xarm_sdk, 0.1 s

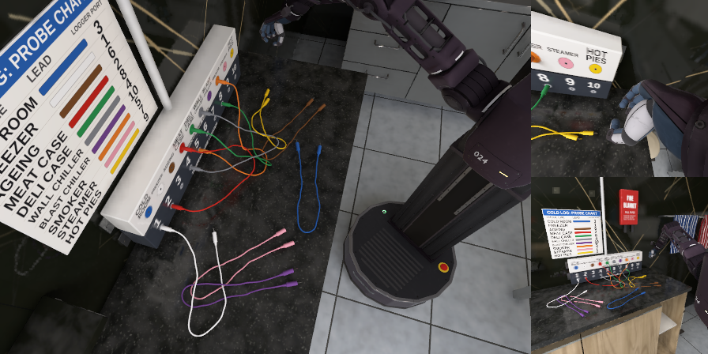R 242 -732 186, 32 18 -93, 20 -97 -12, 13, tips 14 21 90, 14 58 92, 5 36 62, -8 33 56, -18 33 50. Base. Camera 802 0 903, -28 -41 -87, -79 61 -3
arm.set_servo_cartesian([241.6, -731.8, 185.9, -172.8, -20.1, 9.2])
arm.set_gripper_position(137)
arm.move_thumb(14.5, 21.2, 90.3)
arm.move_index(14.3, 57.6, 91.5)
arm.move_middle(4.7, 36.1, 62.5)
arm.move_ring(-8.4, 33.5, 56.0)
arm.move_little(-17.6, 33.0, 50.3)
base.move(0.0, 0.0, 0.0)

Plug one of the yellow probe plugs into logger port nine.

arm.set_servo_cartesian([230.1, -750.8, 161.1, -176.0, -19.3, 19.8])
arm.set_gripper_position(139)
arm.move_thumb(14.6, 21.1, 90.3)
arm.move_index(14.3, 57.5, 91.5)
arm.move_middle(5.2, 36.1, 62.2)
arm.move_little(-17.8, 33.0, 50.0)
